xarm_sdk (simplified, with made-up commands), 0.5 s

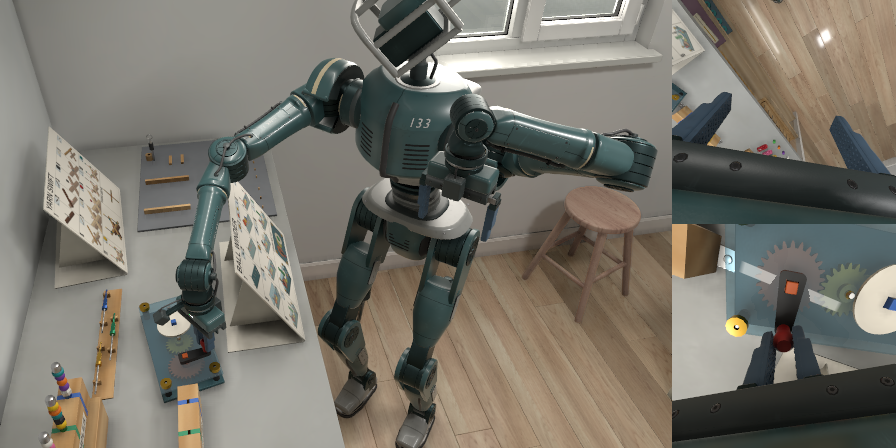R 601 -176 859, 0 -2 -100, -15 -99 2, 20. L 358 260 1249, 0 0 -100, -4 100 0, 110. Base. Camera 1192 560 1932, -65 -43 -63, -56 83 2
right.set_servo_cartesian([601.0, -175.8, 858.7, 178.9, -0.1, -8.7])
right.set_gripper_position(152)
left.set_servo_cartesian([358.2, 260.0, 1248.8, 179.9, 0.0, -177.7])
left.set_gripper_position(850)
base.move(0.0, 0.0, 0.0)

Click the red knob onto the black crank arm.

right.set_servo_cartesian([601.3, -175.6, 848.5, 178.9, -0.1, -8.7])
right.set_gripper_position(3)
left.set_servo_cartesian([358.3, 260.0, 1248.7, 179.9, 0.0, -177.7])
base.move(-0.1, 0.0, 0.0)
